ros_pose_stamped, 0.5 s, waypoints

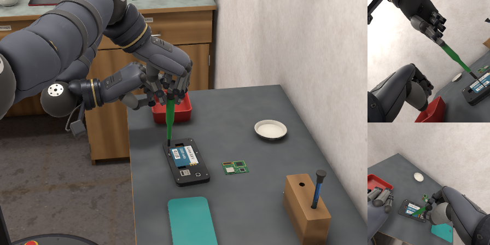R 428 -103 1028, -1 0 -100, 99 17 -1, 2, tips 18 36 124, 18 60 126, 7 45 62, -10 43 56, -22 42 51. L 408 9 964, 78 31 -54, -55 -5 -83, 0, tips 21 -44 80, 18 -46 124, 6 -43 74, -10 -40 66, -22 -39 59. Base. Camera 509 -868 1489, -6 83 -56, 100 7 -1
right_pose: {position: {x: 0.4278, y: -0.1026, z: 1.0284}, orientation: {x: -0.644, y: -0.765, z: 0.002, w: 0.006}}
right_gripper: {position: 0.0016}
right_thumb: {thumb_x: 0.0185, thumb_y: 0.0360, thumb_z: 0.1245}
right_index: {index_x: 0.0180, index_y: 0.0604, index_z: 0.1258}
right_middle: {middle_x: 0.0067, middle_y: 0.0448, middle_z: 0.0624}
right_ring: {ring_x: -0.0103, ring_y: 0.0433, ring_z: 0.0559}
right_little: {little_x: -0.0223, little_y: 0.0416, little_z: 0.0506}
left_pose: {position: {x: 0.4076, y: 0.0090, z: 0.9635}, orientation: {x: -0.684, y: 0.548, z: -0.239, w: 0.418}}
left_gripper: {position: 0.0000}
left_thumb: {thumb_x: 0.0208, thumb_y: -0.0443, thumb_z: 0.0801}
left_index: {index_x: 0.0176, index_y: -0.0465, index_z: 0.1241}
left_middle: {middle_x: 0.0061, middle_y: -0.0433, middle_z: 0.0745}
left_ring: {ring_x: -0.0099, ring_y: -0.0404, ring_z: 0.0663}
left_little: {little_x: -0.0223, little_y: -0.0390, little_z: 0.0593}
base: {forward: 0.0000, left: 0.0000, turn_left: 0.000}

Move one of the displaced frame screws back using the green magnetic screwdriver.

right_pose: {position: {x: 0.4292, y: -0.1047, z: 1.0321}, orientation: {x: -0.641, y: -0.768, z: 0.001, w: 0.005}}
right_gripper: {position: 0.0000}
right_thumb: {thumb_x: 0.0199, thumb_y: 0.0551, thumb_z: 0.1174}
right_index: {index_x: 0.0188, index_y: 0.0412, index_z: 0.1175}
right_middle: {middle_x: 0.0067, middle_y: 0.0448, middle_z: 0.0623}
right_ring: {ring_x: -0.0097, ring_y: 0.0420, ring_z: 0.0565}
right_little: {little_x: -0.0218, little_y: 0.0416, little_z: 0.0509}
left_pose: {position: {x: 0.4076, y: 0.0088, z: 0.9636}, orientation: {x: -0.684, y: 0.548, z: -0.239, w: 0.418}}
left_thumb: {thumb_x: 0.0208, thumb_y: -0.0445, thumb_z: 0.0801}
left_index: {index_x: 0.0174, index_y: -0.0476, index_z: 0.1249}
left_middle: {middle_x: 0.0061, middle_y: -0.0433, middle_z: 0.0744}
left_ring: {ring_x: -0.0099, ring_y: -0.0404, ring_z: 0.0662}
base: {forward: 0.0006, left: -0.0001, turn_left: 0.001}
